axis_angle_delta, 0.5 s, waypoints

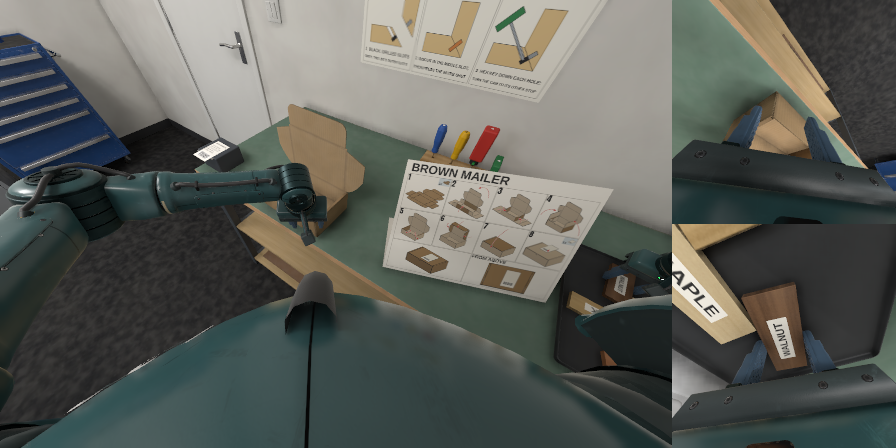R 295 -791 20, 17 -20 -96, 76 65 0, 52. L 490 41 108, 31 -2 -95, 7 100 0, 60. Base. Head -4 51. Camera 105 -6 585, 62 -5 -78, -8 -100 0

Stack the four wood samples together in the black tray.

right position: -0.2 0.1 2.1; rotation: 0.00 0.07 1.00 0.2; gripper: 4.1
base: 0.0 0.0 0.0
